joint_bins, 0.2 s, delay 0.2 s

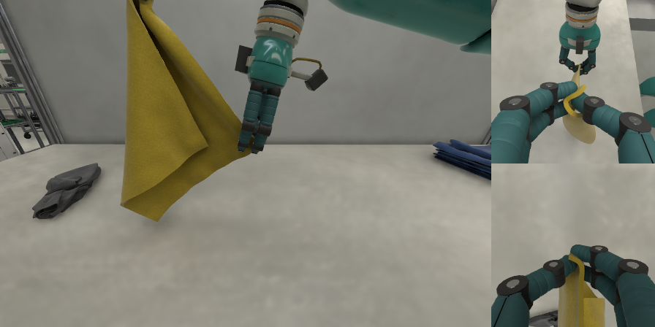R joints 79 32 -47 90 78 -97 -113, 483 -6 964, 0 23 -97, -100 0 0, 0, tips 0 -4 142, 12 6 144, -12 7 145. L joints 90 70 -51 92 -54 78 -133, 491 131 1163, 2 -67 -74, -100 -1 -2, 0, tips 0 6 143, 12 -4 144, -12 -8 145. Torso joints 474. Base. Head 0 25. Camera 200 0 1058, 91 0 -42, 0 -100 0

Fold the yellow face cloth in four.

128 128 128 128 128 128 128 0 128 128 128 128 128 128 128 128 128 128 128 128 128 128 128 128 0 128 128 128 128 128 128 128 128 128 128 128 128 128 128 128
